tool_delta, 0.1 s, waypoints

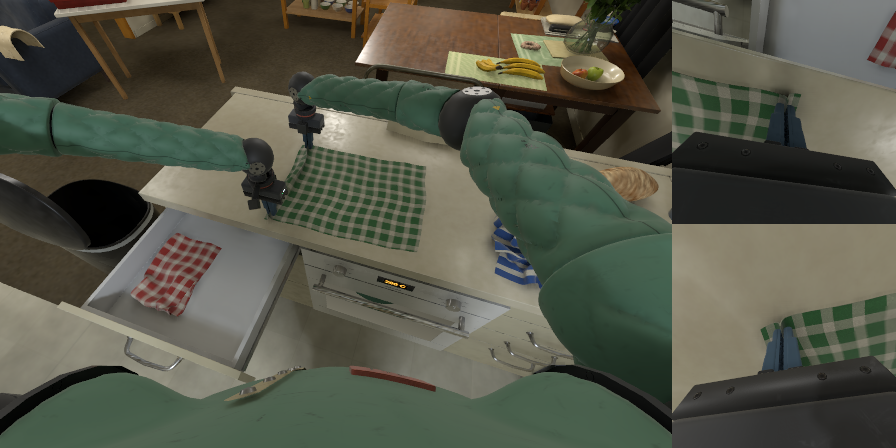R -97 651 799, 0 100 0, 95 0 -30, 2. L -192 652 500, 0 100 0, -95 0 30, 3. Base. Head 0 55. Camera 1583, 0 82 57, 100 0 0

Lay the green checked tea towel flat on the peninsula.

R500500502501500500499 L500500502499500500501 B500500500 E499499
